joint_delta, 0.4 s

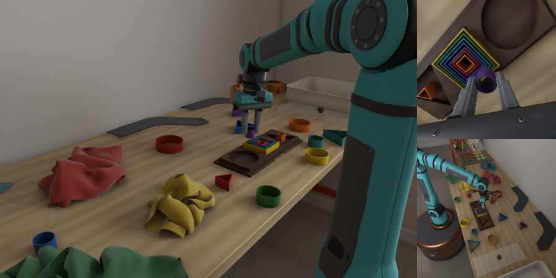R joints 57 -3 112 0 71 -7, 354 -459 75, 0 0 -100, 77 64 0, 30. Camera 161 527 462, 29 -87 -39, -94 -33 3

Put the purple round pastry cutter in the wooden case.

R452435574503494547498
